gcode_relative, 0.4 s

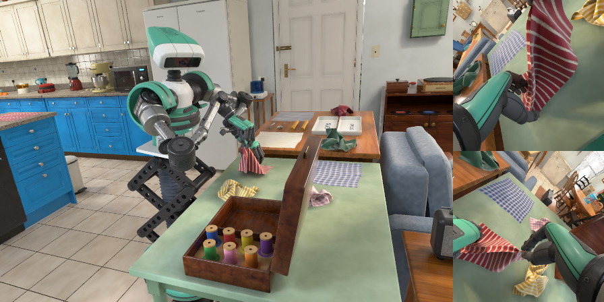R 401 -59 155, 0 -1 -100, 100 -1 0, 0, tips 15 36 126, 23 49 125, 8 50 126, -10 43 56, -22 41 51. L 370 74 21, 0 1 -100, -98 20 0, 54, tips 15 -12 125, 21 -81 125, 4 -81 126, -13 -82 122, -28 -83 110. Base. Camera 812 -1269 564, -37 87 -32, 93 36 -9

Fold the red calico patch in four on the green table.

T2 G91 G1 X0.0 Y0.0 Z0.0 A0.0 B0.0 C0.0 S38.6
T2 M100 (thumb) 0.1 -4.9 0.0
T2 M100 (index) 0.0 6.4 0.0
T2 M100 (middle) 0.0 6.5 0.0
T2 M100 (ring) 0.0 6.4 0.0
T2 M100 (little) 0.0 5.6 0.0
